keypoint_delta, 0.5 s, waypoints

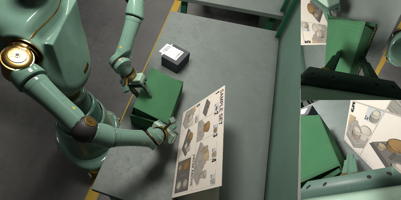R 89 1102 593, 48 64 59, 77 0 -63, 0. L -50 1023 724, 43 89 -15, -84 46 29, 61. Base. Camera 1155, -1 83 56, 100 2 0

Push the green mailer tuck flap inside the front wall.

R500501501499499500499499500 L525500492413498528437551521 B500500501
